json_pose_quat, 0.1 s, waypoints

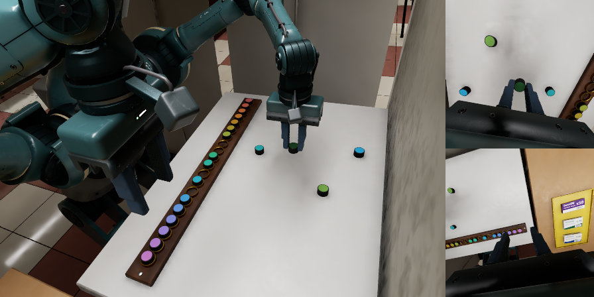R 400 -311 280, 0 0 -100, 0 -100 0, 44. L 482 60 71, 0 -1 -100, -100 0 0, 22. Base. Camera 607 -492 532, -38 67 -63, 91 40 -12
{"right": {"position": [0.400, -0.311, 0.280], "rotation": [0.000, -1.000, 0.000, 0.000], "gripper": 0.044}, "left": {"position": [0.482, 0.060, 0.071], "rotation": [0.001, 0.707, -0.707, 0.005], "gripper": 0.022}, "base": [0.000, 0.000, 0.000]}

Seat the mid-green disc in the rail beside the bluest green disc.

{"right": {"position": [0.400, -0.311, 0.281], "rotation": [0.000, -1.000, 0.001, 0.000]}, "left": {"position": [0.402, 0.053, 0.071], "rotation": [0.004, 0.707, -0.707, 0.002], "gripper": 0.015}}
